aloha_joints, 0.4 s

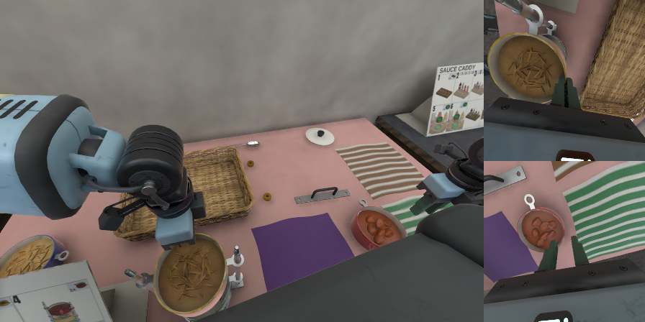R joints 129 114 -111 123 82 -90 22, 257 -543 934, 1 0 -100, -21 -98 0, 27. L joints 128 18 -105 119 -79 73 2, 350 25 990, -2 -1 -100, 100 -10 -2, 3. Torso joints 452. Base. Head -18 46. Camera 163 -25 1368, 66 -22 -72, -31 -95 0
[2.235, 0.309, -1.832, 2.072, -1.380, 1.281, 0.028, 0.03, 2.244, 1.987, -1.930, 2.141, 1.424, -1.565, 0.386, 0.25, 0.452, 0.000, 0.000, 0.000, -0.316, 0.800]

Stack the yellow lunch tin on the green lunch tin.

[2.216, 0.306, -1.845, 2.069, -1.397, 1.271, 0.029, 0.00, 2.244, 1.987, -1.930, 2.141, 1.424, -1.565, 0.385, 0.25, 0.452, 0.000, 0.000, 0.000, -0.316, 0.800]
